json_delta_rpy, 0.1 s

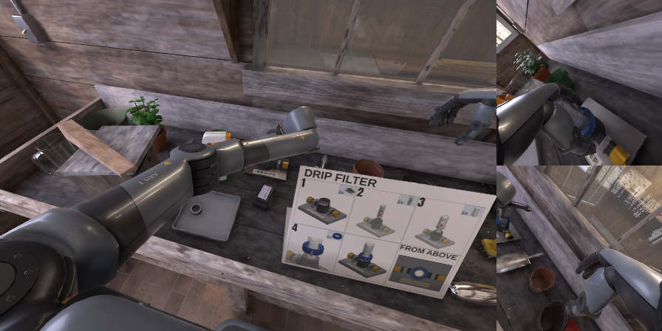R 654 -349 323, 1 0 -100, 93 37 1, 55, tips 17 11 124, 27 83 125, 6 83 125, -16 83 121. L 701 101 90, 0 -1 -100, -31 -95 1, 72, tips 17 -2 124, 28 -91 125, 6 -90 125, -17 -91 121. Base. Head 16 47. Camera 127 21 629, 66 19 -73, 28 -96 0

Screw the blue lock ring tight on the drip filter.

{"left": {"rotation": {"roll": 0.1, "pitch": 0.0, "yaw": 0.1}}}
